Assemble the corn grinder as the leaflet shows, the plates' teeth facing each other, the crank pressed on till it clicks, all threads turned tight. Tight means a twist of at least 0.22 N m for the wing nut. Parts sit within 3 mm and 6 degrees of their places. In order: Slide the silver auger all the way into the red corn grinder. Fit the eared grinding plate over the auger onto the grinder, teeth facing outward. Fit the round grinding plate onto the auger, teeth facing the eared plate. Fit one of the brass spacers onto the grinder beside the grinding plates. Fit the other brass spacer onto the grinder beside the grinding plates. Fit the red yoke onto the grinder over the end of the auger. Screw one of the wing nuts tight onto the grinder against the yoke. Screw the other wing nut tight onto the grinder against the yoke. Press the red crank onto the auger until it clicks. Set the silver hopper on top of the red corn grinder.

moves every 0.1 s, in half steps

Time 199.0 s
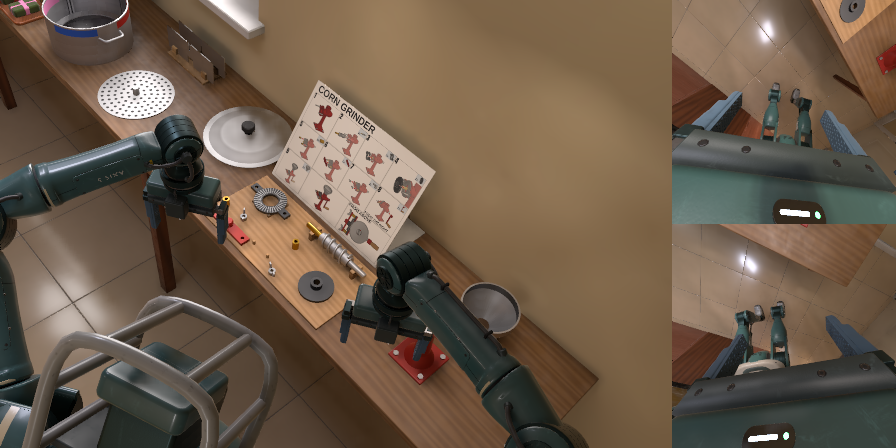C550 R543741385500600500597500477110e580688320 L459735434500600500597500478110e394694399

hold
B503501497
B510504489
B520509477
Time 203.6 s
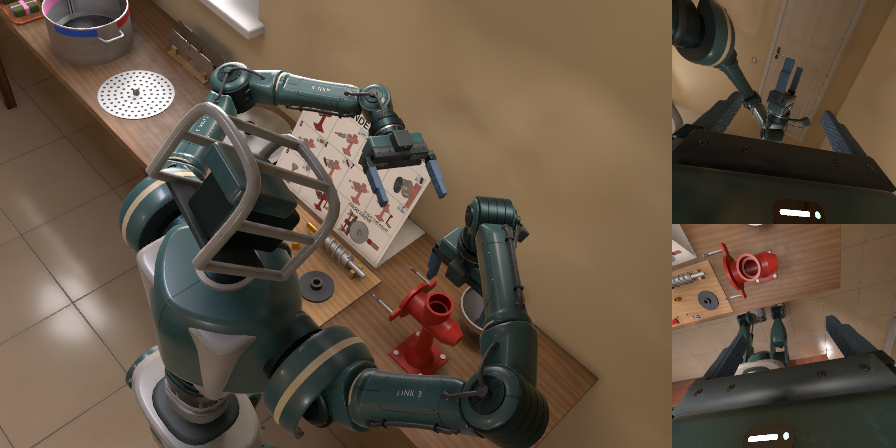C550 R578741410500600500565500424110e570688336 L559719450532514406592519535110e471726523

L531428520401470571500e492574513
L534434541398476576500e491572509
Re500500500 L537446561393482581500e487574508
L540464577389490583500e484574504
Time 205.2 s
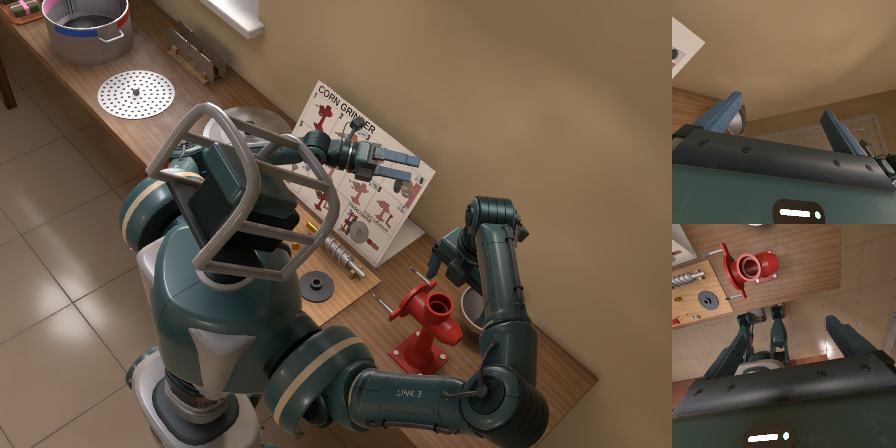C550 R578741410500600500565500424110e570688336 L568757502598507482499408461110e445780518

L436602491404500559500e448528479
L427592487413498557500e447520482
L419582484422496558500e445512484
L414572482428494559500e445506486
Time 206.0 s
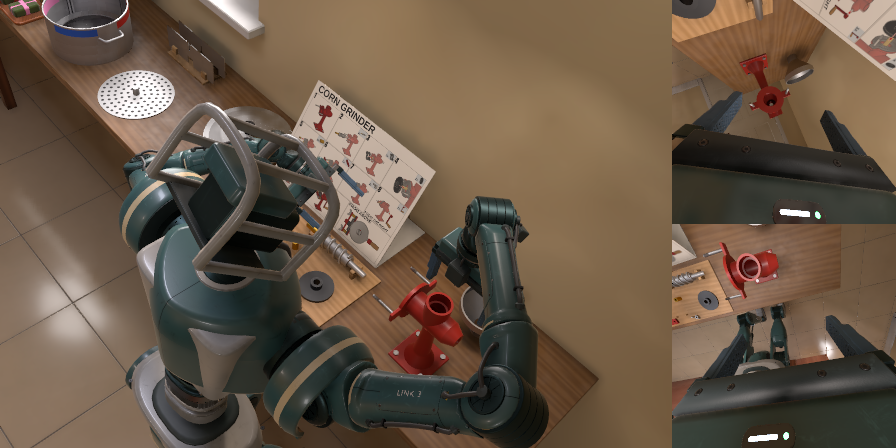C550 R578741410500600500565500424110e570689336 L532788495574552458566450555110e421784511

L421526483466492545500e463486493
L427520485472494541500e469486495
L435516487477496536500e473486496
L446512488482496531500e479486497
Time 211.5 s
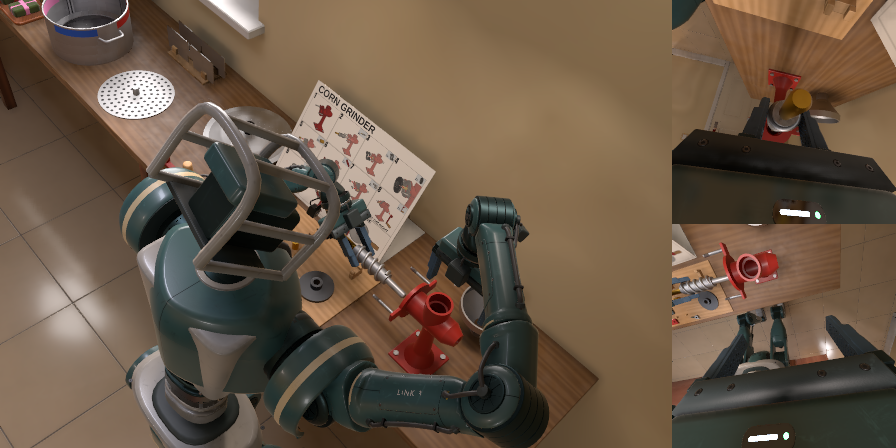C550 R578741410500600500565500424110e570688336 L549806476549567445574500567040e450795506

L555492433
L540496454
L524496474
L511496490
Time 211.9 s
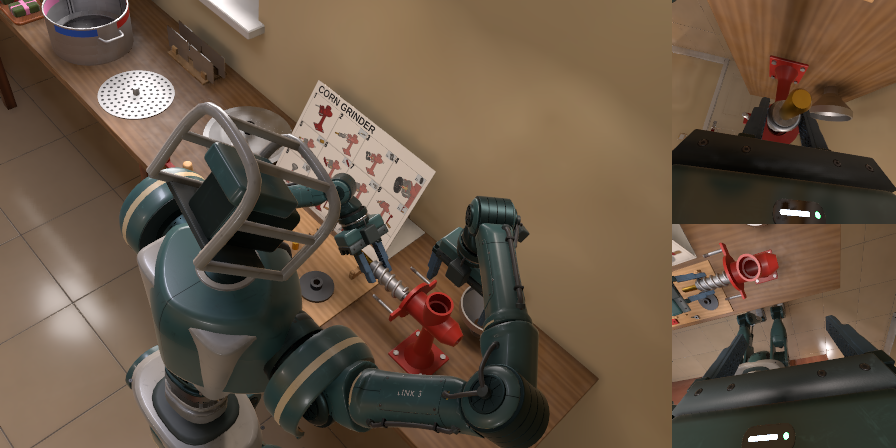C550 R578741410500600500565500424110e570688336 L557806467549567445575500567040e460797502

hold
hold
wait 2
L513494490495500497500
L527490480495498497500
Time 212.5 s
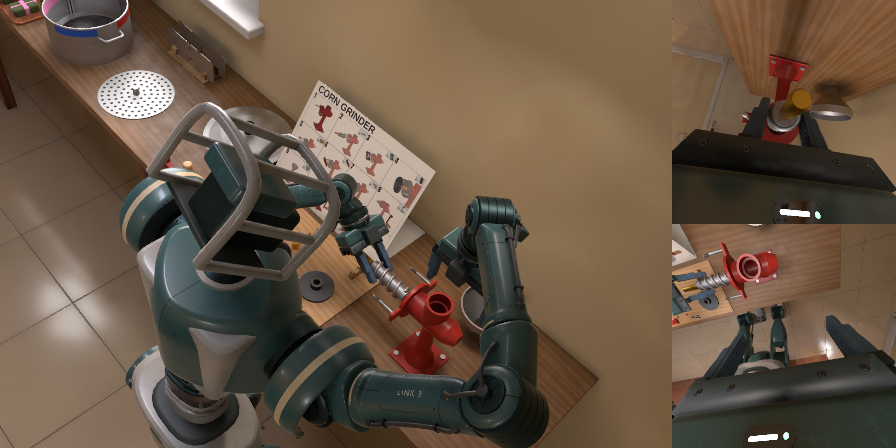C550 R578741411500600500565500424110e570688336 L558805466550566444574501567040e461797502

L538490468497498496500
L541494460
L536496458
L533496463
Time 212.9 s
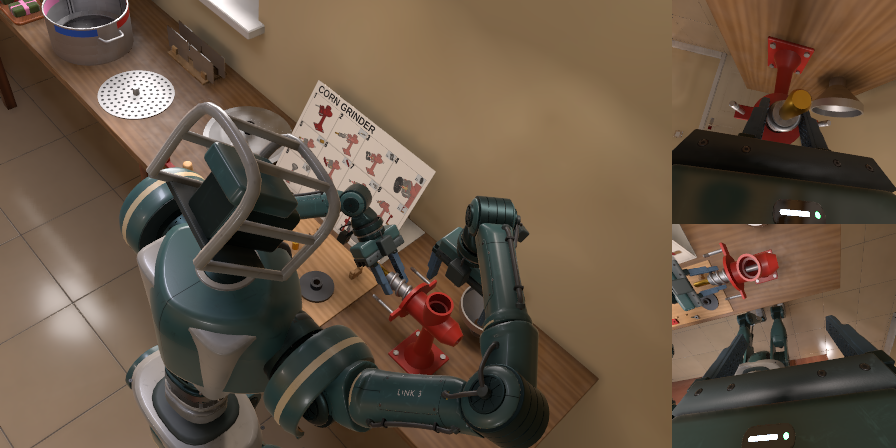C550 R578741410500600500565500424110e570688336 L567805458550566444574500567040e470798498

L528496470
L521496475
L512496486
L503496495
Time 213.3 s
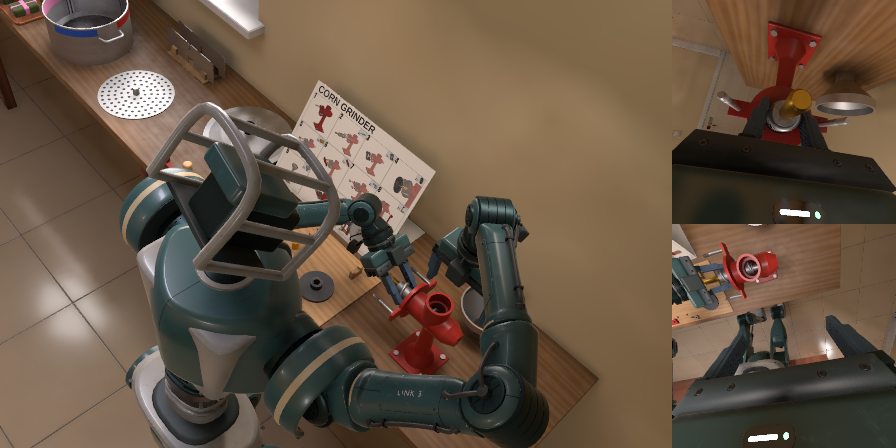C550 R578741410500600500565500424110e570688336 L571805453551566444574500567040e475798495

hold
hold
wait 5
L500498498500500500510
hold
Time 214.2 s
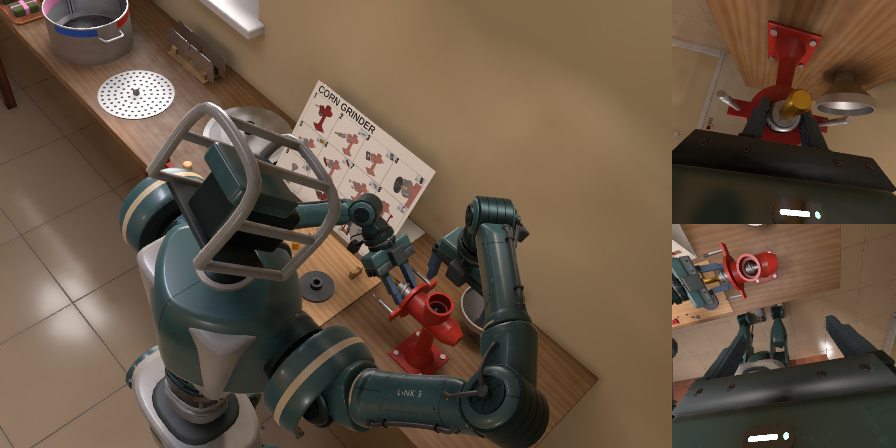C550 R578741410500600500565500424110e570688336 L572804453551566444574500567043e475798495

L498502500
hold
L483502519
L453502551
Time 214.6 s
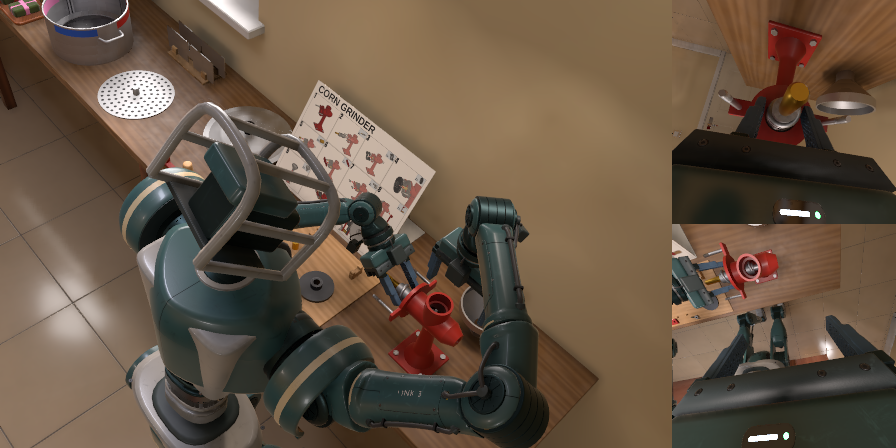C550 R578741410500600500565500424110e570688336 L570804454551566444574500567050e474798496

L450500556
L472500528
L495500505
hold
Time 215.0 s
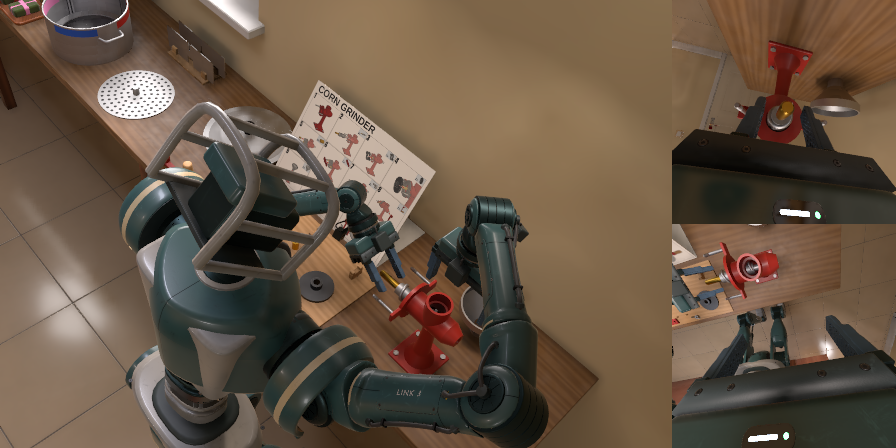C550 R578741410500600500565500424110e570688336 L563804462551566444574500567050e466798499

L500500500500500500460
L500500500500500500460
L500500500500500500460
L500500500500500500460
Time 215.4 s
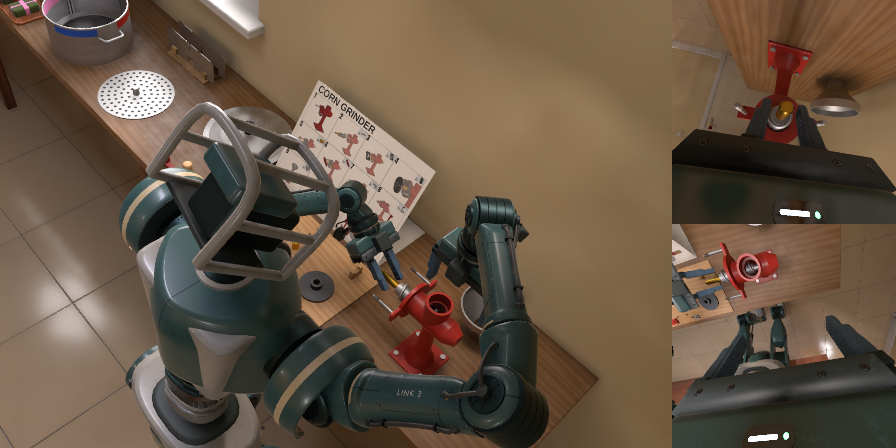C550 R578741410500600500565500424110e570688336 L563804462551566444574500567031e466798499

hold
hold
hold
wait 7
L502502502
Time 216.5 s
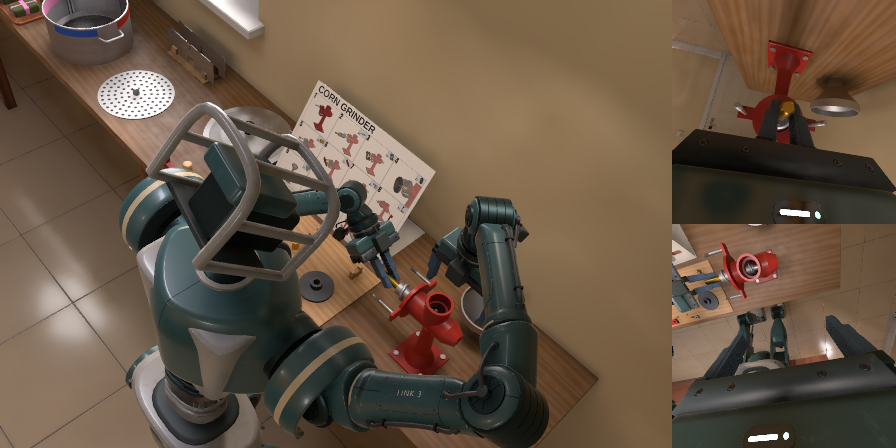C550 R578741410500600500565500424110e570688336 L563804462551566444574500567016e466798499

hold
hold
hold
L514502486
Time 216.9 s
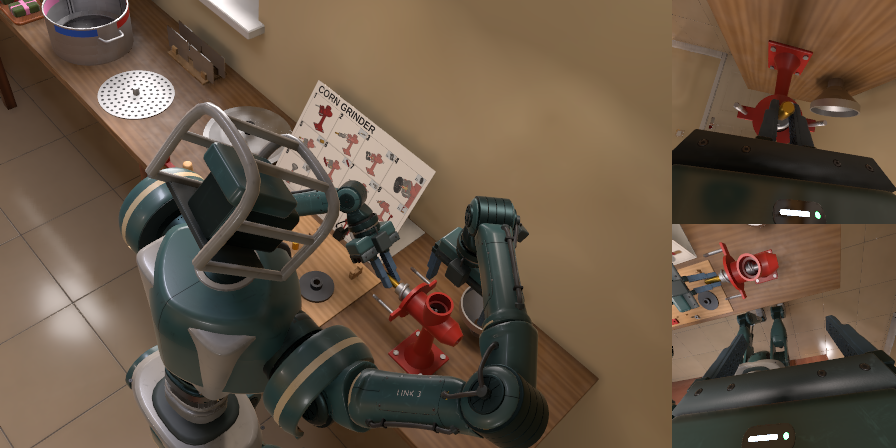C550 R578741410500600500565500424110e570688336 L564804461551565444574500567016e466798499

L528502472
L535502462
L533502465e532496487
L524502474
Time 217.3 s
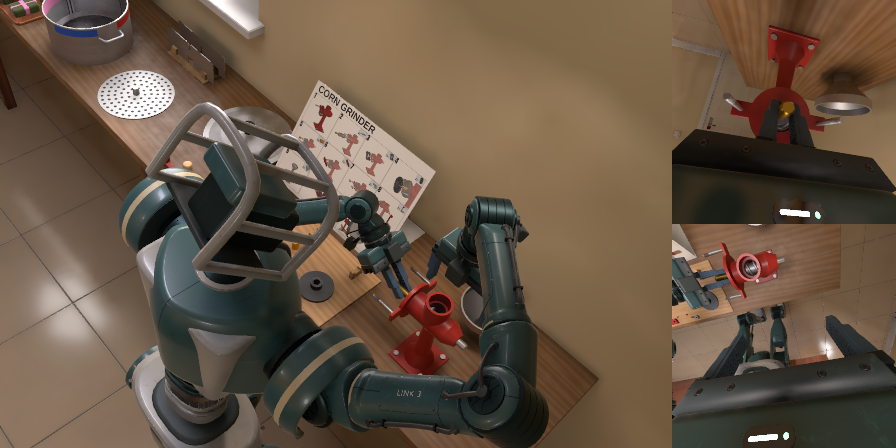C550 R578741410500600500565500424110e570688336 L570804454551566444574500567016e473798496

L516504485
L509504493
hold
hold
hold
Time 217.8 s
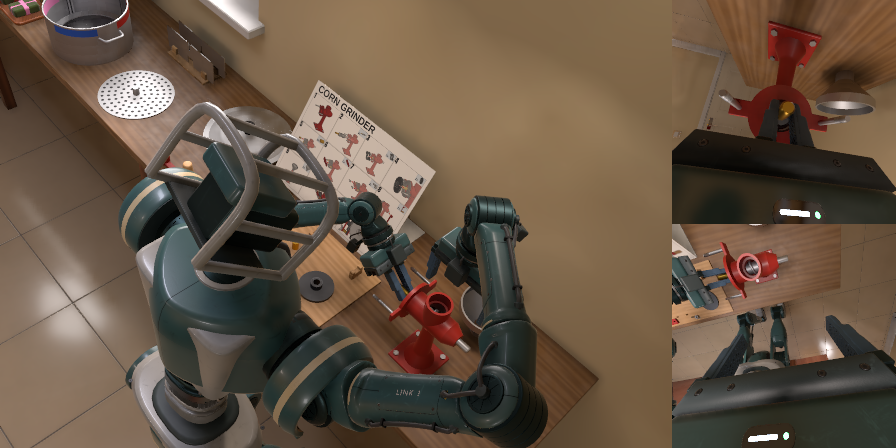C550 R577741410500600500565500424110e570688336 L571804453551566444574500567016e475797496

L502502500500500500519
L502502502
L500500502
hold
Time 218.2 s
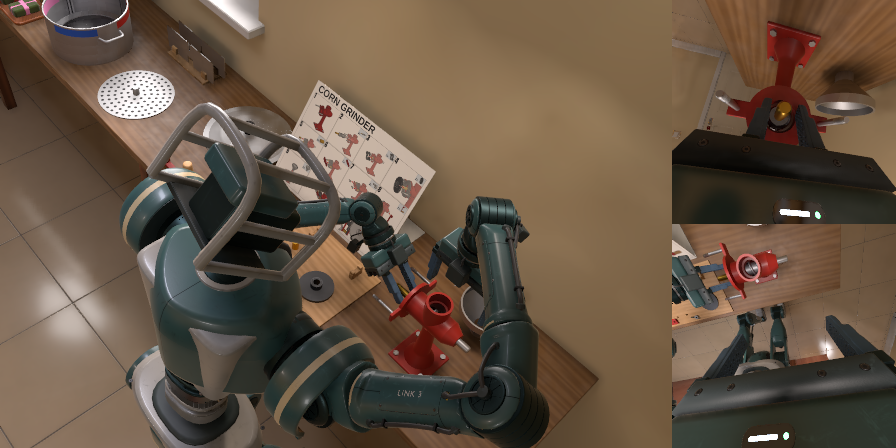C550 R578741410500600500565500424110e570688336 L571804453550566444574500567035e475797496

hold
hold
L474500528
L448500558500498500540
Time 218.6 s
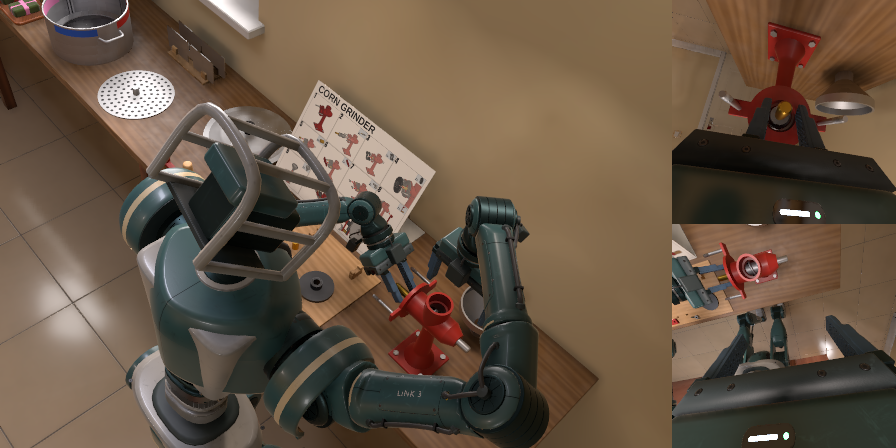C550 R578741410500600500565500424110e570688336 L569804456550566444574500567035e473797497

L435504576503496506540
L431510579506492511540
L429514583511490517540
L426516588513486520540
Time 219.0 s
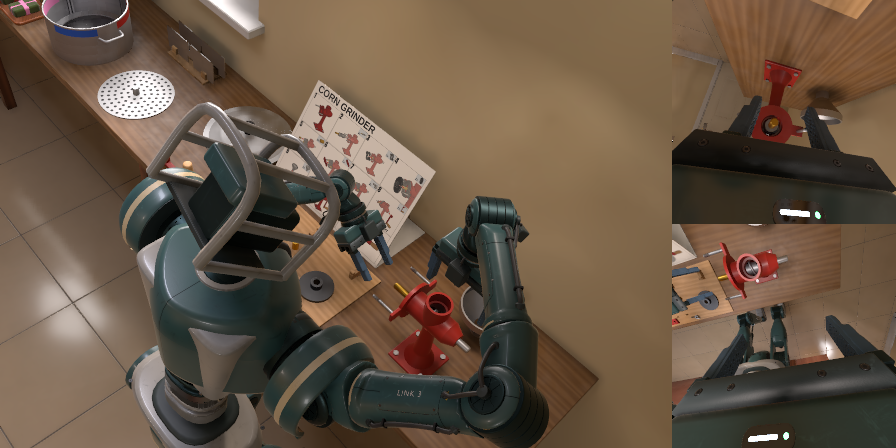C550 R578741410500600500565500424110e570688336 L554806473549572450570502571065e458796504

L424516590513484522540
L425516592514486524534
L426514590514486524500
L427514592515484522500
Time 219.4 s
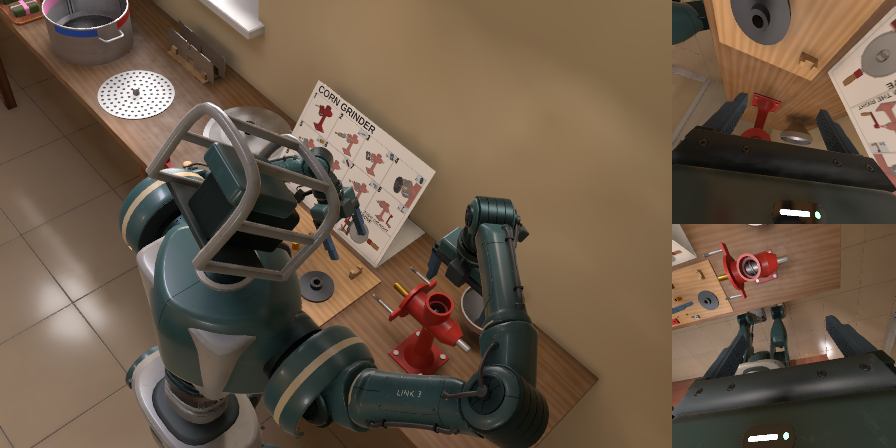C550 R578741410500600500565500424110e570688336 L538809493540584463561506579101e445790511

L424516590515484522500
L424518590513486522500e449462522
L426520590514486524500
L426520590514484524500
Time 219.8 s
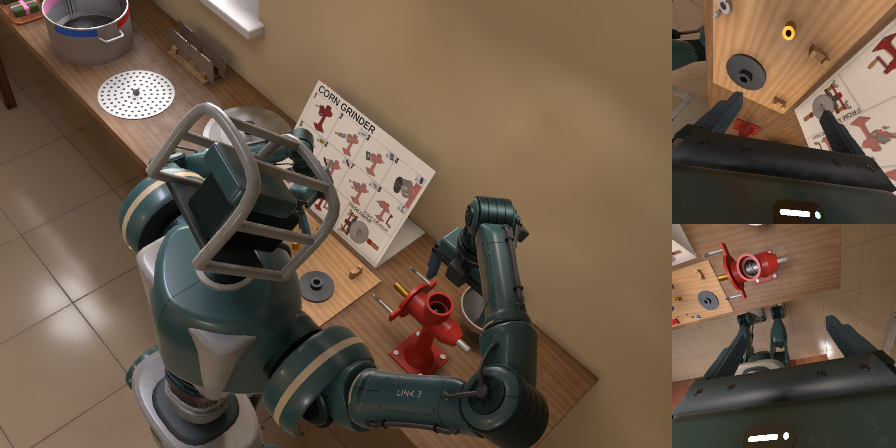C550 R578741410500600500565500424110e570688336 L522813512529593477550506586108e434782516

L424524590515484522500
L424528588515486522500
L426534586513486522500
L428538586514486524500
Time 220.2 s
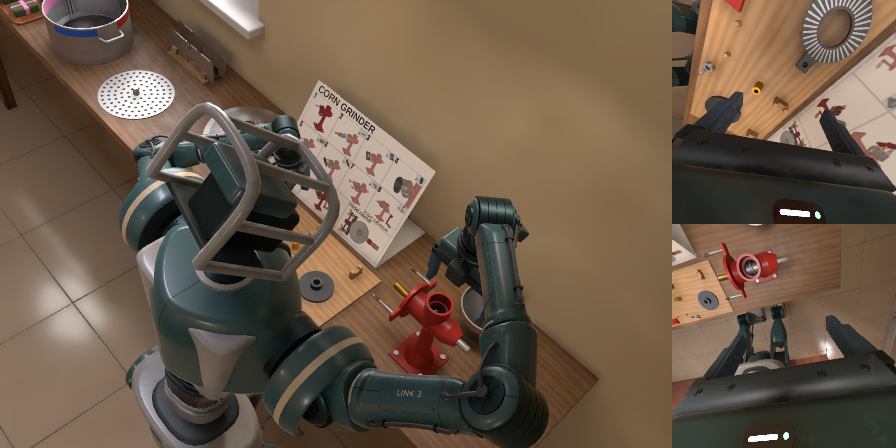C550 R578741410500600500565500424110e570688336 L505819531515598489539504592108e425777517

L429544583516484524500
L436548574515486520500
L457542549510490513500
L479532523505496507500
